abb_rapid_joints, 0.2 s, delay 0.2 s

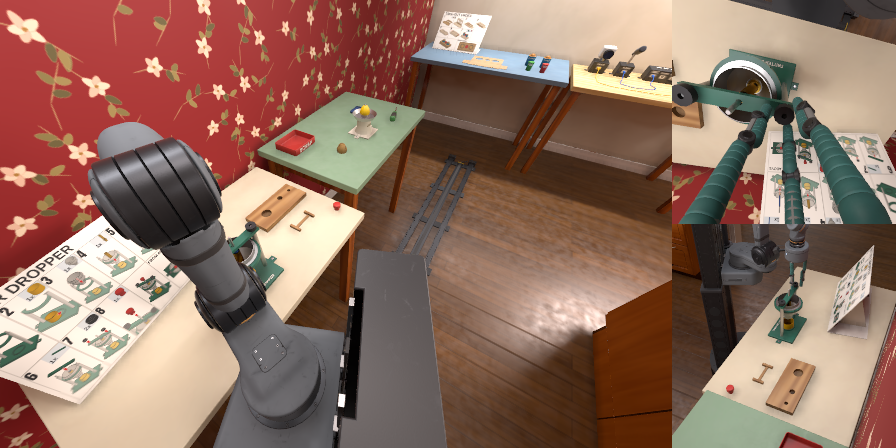R joints 41 0 -15 132 -21 75 -91, 319 -220 219, 0 0 -100, -50 86 0, 39. Torso joints 683. Base. Camera -49 91 756, 9 -66 -74, -99 -14 0
MoveAbsJ [40.5,-0.4,-15.1,131.6,-21.1,75.1,-91.3], vmax, fine, tool0;
g_MoveTo 38.7;
Set_torso [683.2];
Set_base [0.0,0.0,0.0];

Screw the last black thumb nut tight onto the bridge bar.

MoveAbsJ [39.8,0.8,-15.1,131.6,-21.3,75.1,-88.2], vmax, fine, tool0;
g_MoveTo 25.8;
Set_base [-0.1,-0.2,0.0];
